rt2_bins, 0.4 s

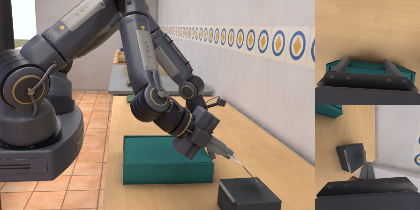R 541 -283 172, 84 3 -54, 54 2 84, 0. L 594 17 55, 31 -1 -95, -2 -100 0, 100. Base. Camera 274 -937 458, 14 96 -25, 99 -14 3

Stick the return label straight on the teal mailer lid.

0 117 162 132 128 128 125 255 133 129 156 130 142 104 30 128 128 128
